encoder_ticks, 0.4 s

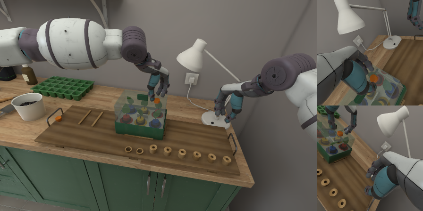R joints 149 79 -99 110 94 -70 13, 670 -411 1146, 0 0 -100, 94 34 0, 25, tips 21 35 153, 34 81 155, 9 81 155. L joints 140 22 -92 96 81 -67 49, 751 -136 1147, 0 0 -100, -86 50 0, 37, tips 21 -29 154, 34 -86 155, 9 -86 154. Torso joints 382. Base. Camera 171 -193 1488, 82 6 -56, 13 -99 8
3748,2943,923,3305,3117,1252,2200,25,21,35,153,34,81,155,9,81,155,3645,2295,1000,3145,2968,1282,2611,37,21,-29,154,34,-86,155,9,-86,154,382,0,0,2048

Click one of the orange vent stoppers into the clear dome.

3747,2943,923,3307,3115,1253,2202,25,21,35,153,34,81,155,9,81,155,3638,2298,986,3154,2959,1294,2620,20,21,-37,153,34,-77,155,9,-78,154,384,0,0,2048
